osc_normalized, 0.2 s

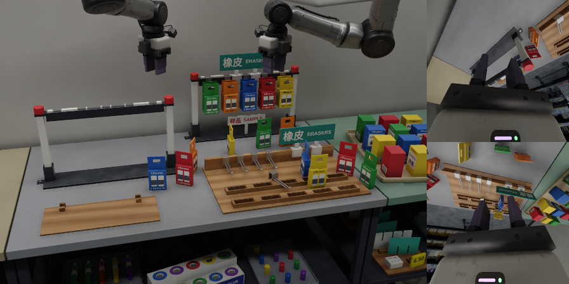R 322 -90 1158, 1 1 -100, 7 -100 -1, 36. L 519 229 1157, 1 -1 -100, -96 -29 -1, 36. Base. Camera -790 844 1583, 76 -48 -43, -54 -84 0

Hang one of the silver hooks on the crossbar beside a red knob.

[0.000, 0.000, 0.000, 0.000, 0.000, 0.000, 0.23, 0.000, 0.000, 0.000, 0.000, 0.000, 0.000, 0.23, -0.096, -0.279, -0.066]
